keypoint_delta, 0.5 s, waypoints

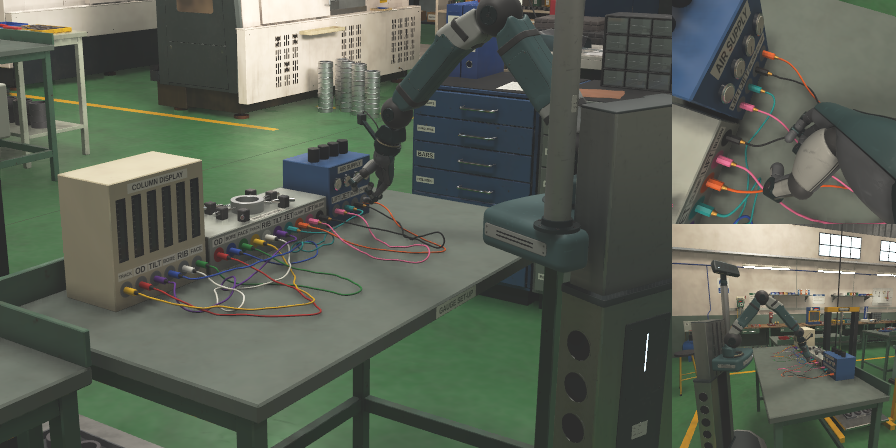R 51 661 2475, -69 70 -18, 52 65 55, 22, tips 16 21 108, 16 74 110, 6 44 74. Base. Camera 767, 0 28 96, 100 0 0

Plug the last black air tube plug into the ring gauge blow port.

R553425462476468473526530527t499468516i499532513m500500499 B500500500
